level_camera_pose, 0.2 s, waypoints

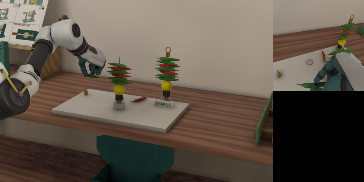R -152 417 1507, -18 88 43, 92 0 39, 1, tips 16 34 124, 16 55 125, 7 45 63, -10 41 57, -22 41 51. Base. Camera 1380, 1 30 95, 100 -2 0
R462604627482588543592500539001t500500500i500500500m500500500r500500500l500500500 B500500500

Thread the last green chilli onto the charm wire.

R468592627476589540586500551000t501511496i502489496m500500499r499501499l500501500
